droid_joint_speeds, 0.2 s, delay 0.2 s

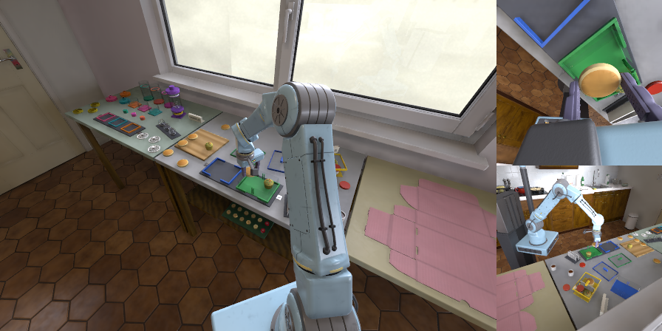R joints 13 37 17 99 -27 54 -21, 585 -12 889, -1 1 -100, 27 -96 -1, 54. Torso joints 467. Base. Head -18 42. Camera 19 158 1461, 71 -23 -67, -31 -95 0

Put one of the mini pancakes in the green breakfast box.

[0.00, 0.01, 0.00, 0.01, 0.00, -0.02, 0.01, 0.26, 0.000, 0.000, 0.000, 0.00, 0.00, 0.00]
